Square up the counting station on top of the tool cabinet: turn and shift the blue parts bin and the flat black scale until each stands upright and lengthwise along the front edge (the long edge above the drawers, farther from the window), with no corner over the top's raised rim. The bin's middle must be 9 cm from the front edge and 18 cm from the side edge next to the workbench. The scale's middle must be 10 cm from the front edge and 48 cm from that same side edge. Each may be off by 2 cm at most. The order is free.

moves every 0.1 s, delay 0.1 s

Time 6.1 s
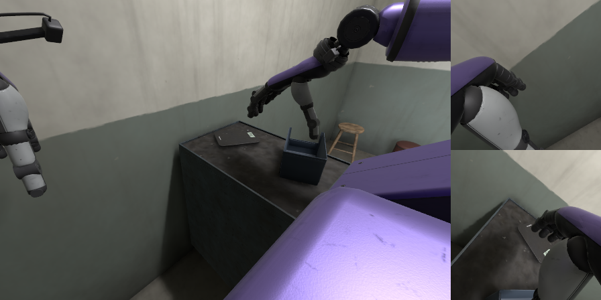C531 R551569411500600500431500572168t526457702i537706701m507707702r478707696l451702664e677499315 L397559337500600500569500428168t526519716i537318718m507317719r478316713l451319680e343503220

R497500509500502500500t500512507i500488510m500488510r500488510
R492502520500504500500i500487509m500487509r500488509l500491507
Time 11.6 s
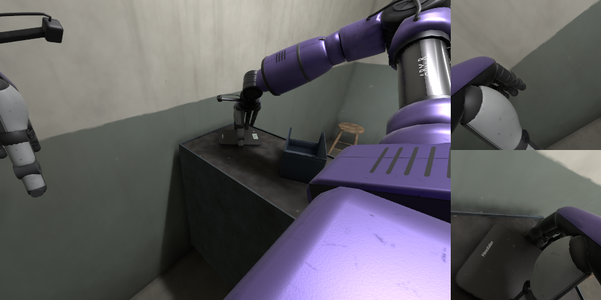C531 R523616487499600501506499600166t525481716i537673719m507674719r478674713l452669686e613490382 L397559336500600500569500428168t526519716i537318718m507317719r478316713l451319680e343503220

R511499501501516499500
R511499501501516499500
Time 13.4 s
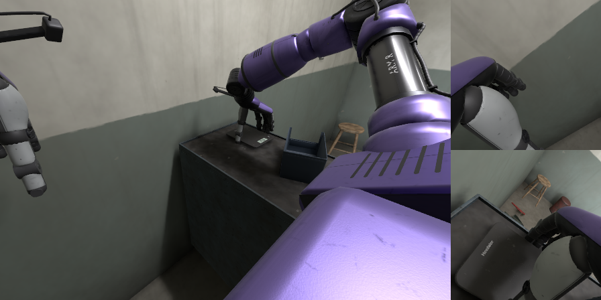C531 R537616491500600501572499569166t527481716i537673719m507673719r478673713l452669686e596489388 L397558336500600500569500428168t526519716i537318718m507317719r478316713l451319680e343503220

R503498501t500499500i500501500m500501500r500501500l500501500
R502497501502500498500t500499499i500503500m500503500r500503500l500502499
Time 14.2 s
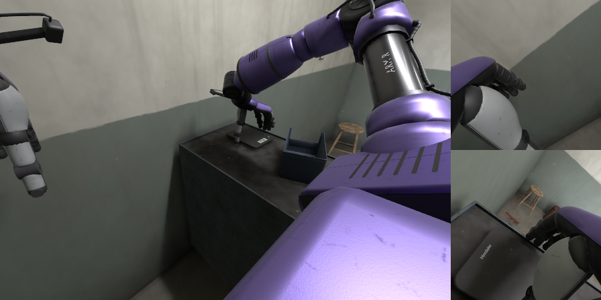C531 R538614492508599509571488569168t527475713i537684717m507684718r478684712l452676682e594489389 L397559336500600500569500428168t526519716i537318718m507317719r478316713l451319680e343503220

R510499507t500507503
R511499507t501510504
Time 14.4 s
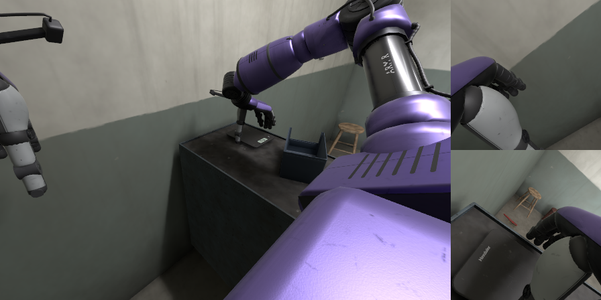C531 R539613493509599508571488569168t526472713i537685717m507685718r478685712l451682679e595490389 L397559336500600500569500428168t526519716i537318718m507317719r478316713l451319680e343503220

R510500507t500511504
R508499506t500512504
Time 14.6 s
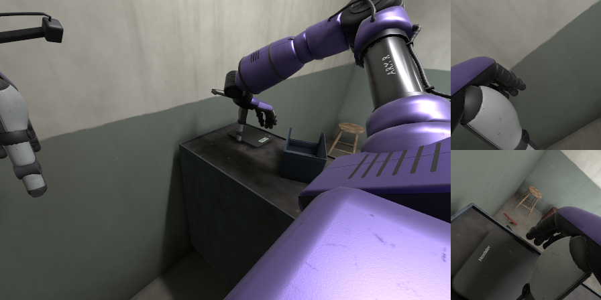C531 R541613495508599508571489569168t526473713i537685717m507685718r478685712l451682679e596491389 L397558336500600500569500428168t526519716i537318718m507317719r478316713l451319680e343503220

Rt500511503
R500496497
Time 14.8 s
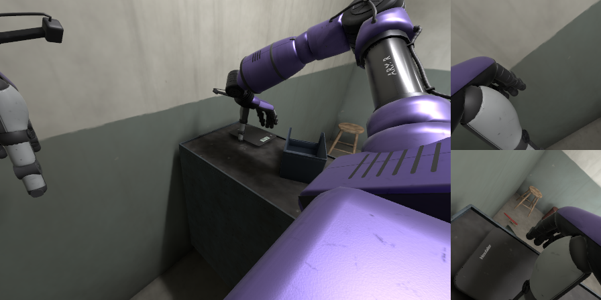C531 R542613496508599508571489569168t526479715i537685717m507685718r478685712l451682679e597491389 L397559336500600500569500428168t526519716i537318718m507317719r478316713l451319680e343503220

R495493492
R495493493
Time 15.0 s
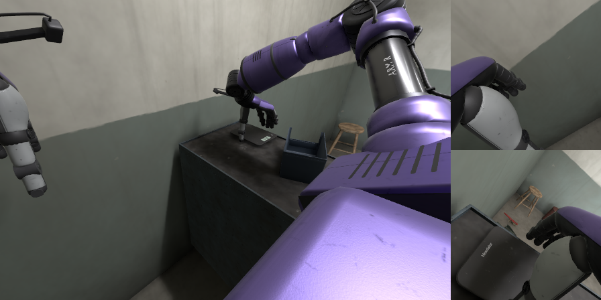C531 R541613495508599508571489569168t527485717i537685717m507685718r478685712l451682679e596490388 L397559336500600500569500428168t526519716i537318718m507317719r478316713l451319680e343503220

Rt500496499
Rt500494498
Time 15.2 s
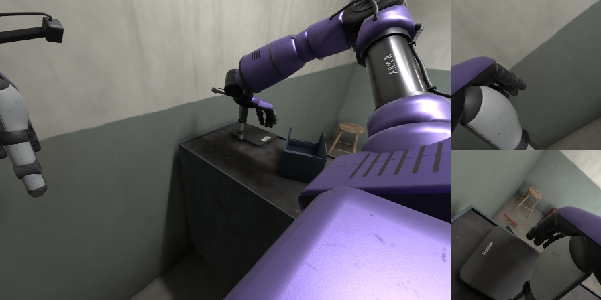C531 R540611494509599509571488569168t527486717i537685717m507685718r478685712l451682679e596489389 L397558337500600500569500428168t526519716i537318718m507317719r478316713l451319680e343503220

hold
Rt500497499
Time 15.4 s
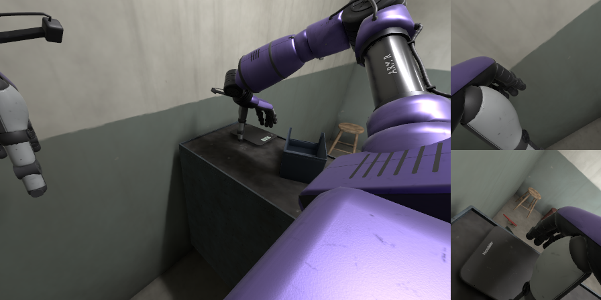C531 R540612494509599509571488569168t527482716i537685717m507685718r478685712l451682679e595489388 L397559336500600500569500428168t526519716i537318718m507317719r478316713l451319680e343503220

hold
R502497498
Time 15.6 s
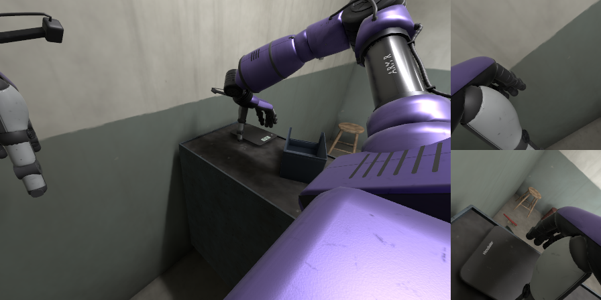C531 R540612494509599508571488569168t527480715i537685717m507685718r478685712l451682679e596489389 L397559336500600500569500428168t526519716i537318718m507317719r478316713l451319680e343503220

R502497498
R502497498
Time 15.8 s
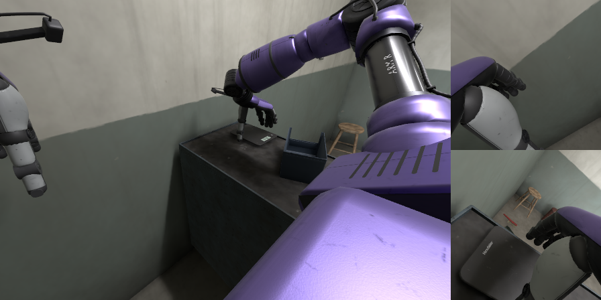C531 R540612494509599509571488569168t527479715i537685717m507685718r478685712l451682679e596489388 L397559336500600500569500428168t526519716i537318718m507317719r478316713l451319680e343503220

hold
hold
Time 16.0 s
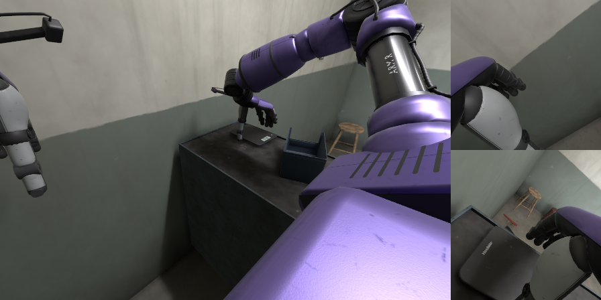C531 R540611494509599509571488569168t527479715i537685717m507685718r478685712l451682679e596489388 L397559336500600500569500428168t526519716i537318718m507317719r478316713l451319680e343503220

hold
R501492497500501500500t500496498i500503498m500504498r500505498l500504497
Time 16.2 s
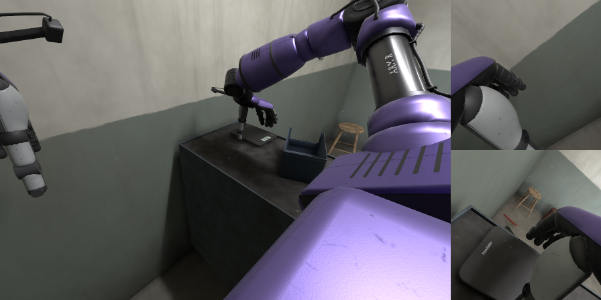C531 R540611493509599509571488569168t527479715i537685717m507685718r478685712l451682679e596489388 L397559336500600500569500428168t526519716i537318718m507317719r478316713l451319680e343503220

R501483494500502501500
R504469489499504501500i500503498r500503498l500503498
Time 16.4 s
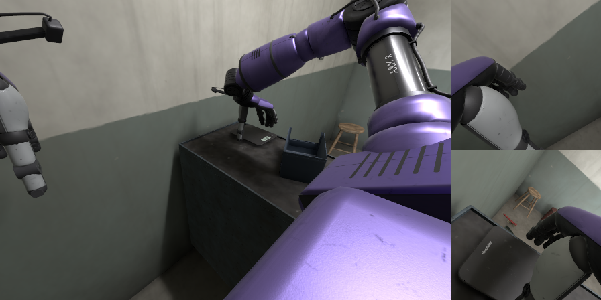C531 R540609493508599509572488568168t527478714i537686716m507687717r478688711l451684678e597488387 L397559336500600500569500428168t526519716i537318718m507317719r478316713l451319680e343503220

R508459485497506502500
R511454484497507503500
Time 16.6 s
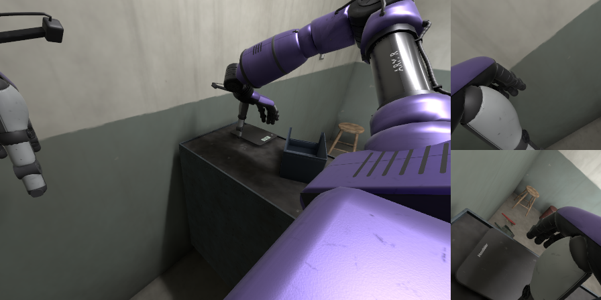C531 R541602490507599508575489566168t527476713i537688715m507689716r478689710l451686676e600485384 L397559336500600500569500428168t526519716i537318718m507317719r478316713l451319680e343503220

R513454484496508503500
R515455482496509502500
